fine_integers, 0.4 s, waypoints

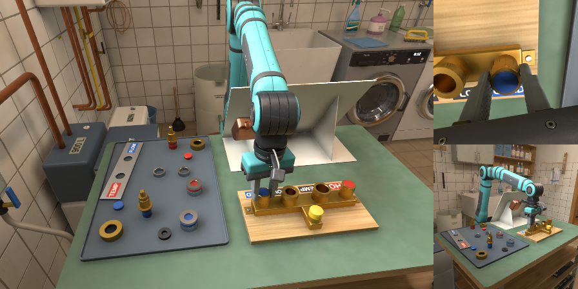R 744 -52 908, 0 0 -100, 14 -99 0, 33. Base. Camera 1201 -222 1392, -81 10 -58, 12 99 0
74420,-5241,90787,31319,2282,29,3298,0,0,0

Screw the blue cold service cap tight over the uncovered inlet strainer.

74433,-5198,90763,31324,2257,14,4798,7,-18,-1
